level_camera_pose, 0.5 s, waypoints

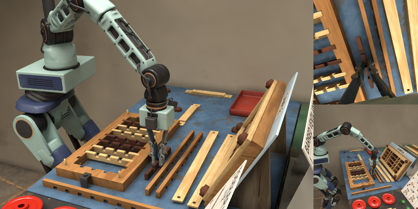R -16 630 1058, 0 100 0, 91 0 -42, 11. Base. Camera 658, -1 38 92, 100 3 0
R496658514500600500591500458011 B500500500

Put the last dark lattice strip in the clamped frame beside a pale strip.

R496654514500600500591500458000
